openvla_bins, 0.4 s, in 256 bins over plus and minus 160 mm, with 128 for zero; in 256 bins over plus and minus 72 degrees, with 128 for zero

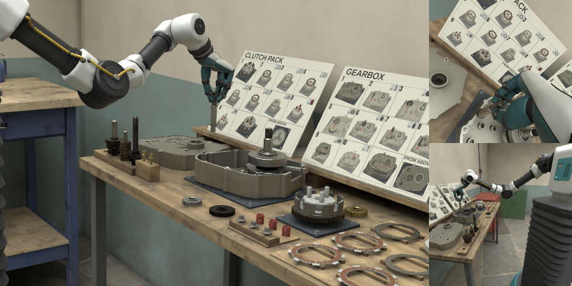R 1 -129 1852, -2 97 24, 77 -14 62, 4, tips 16 36 124, 25 57 125, 6 53 125, -10 43 55, -22 42 51. Base. Camera 534, 3 -97 -23

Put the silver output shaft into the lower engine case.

151 157 107 127 151 134 0 128 128 128 128 128 128 128 128 128 128 128 128 128 128 128 128 128 128
